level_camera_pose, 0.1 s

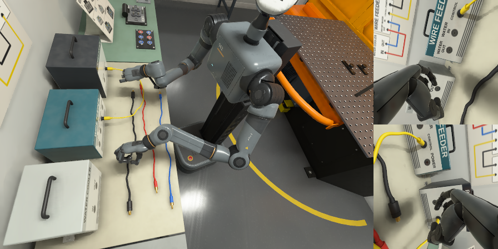R -193 783 719, -36 76 54, -90 -12 -43, 17, tips 17 23 107, 26 70 109, 6 44 75, -13 40 67. L -127 780 231, -25 77 -59, 97 25 -8, 16, tips 17 -24 108, 26 -69 109, 6 -44 75, -13 -40 67. Base. Camera 1719, 16 86 49, 98 -18 0
R452696430464576554410488457017t500500500i500500500m500500500r500500500 L468695308475577441597525492016t500500500i500500500m500500500r500500500 B500500500

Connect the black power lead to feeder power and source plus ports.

R455698425469577555406482472017 L471697299481578440596527504016r500500499
